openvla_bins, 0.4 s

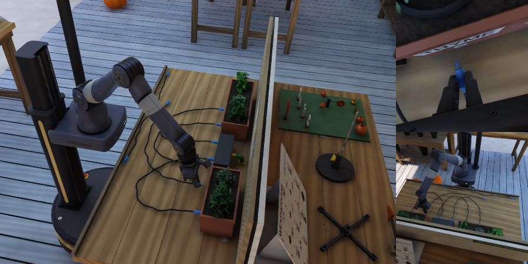R -5 214 1526, 22 76 61, -20 65 -73, 12. Base. Camera 1222, 3 -74 -67

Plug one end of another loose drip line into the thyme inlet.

131 131 124 128 128 128 1 128 128 128
